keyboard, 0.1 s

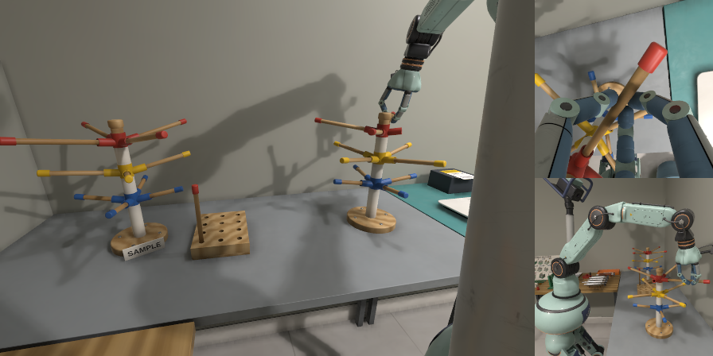R 420 77 832, -12 97 20, 84 20 -50, 10, tips 0 -16 147, 9 7 147, -9 8 148. Base. Camera 401, -1 33 95, 100 2 0

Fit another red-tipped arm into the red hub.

> a2 f1 s4 x10
